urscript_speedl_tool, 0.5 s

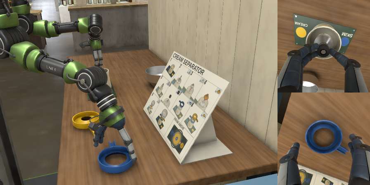R -95 485 699, 0 100 1, -80 0 59, 126, tips 0 -76 145, 12 74 147, -12 74 146. L -241 400 1375, 1 100 0, -35 0 94, 26, tips 0 23 146, 12 -21 147, -12 -20 147. Base. Camera 545, -1 39 92, 100 4 0

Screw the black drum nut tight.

speedl(in_tool([0.000, 0.000, 0.000, 0.00, 0.00, 0.00]), a=5) # right
rq_move(0) # right
set_thumb([0.000, 0.000, 0.000]) # right
set_index([0.000, 0.000, 0.000]) # right
set_middle([0.000, 0.000, 0.000]) # right
speedl(in_tool([-0.001, 0.001, 0.001, 0.00, 0.00, 1.44]), a=5) # left
rq_move(238) # left
set_thumb([0.000, -0.013, -0.006]) # left
set_index([0.000, 0.013, -0.004]) # left
set_middle([0.000, 0.012, -0.005]) # left
set_base([0.000, 0.000, 0.000])
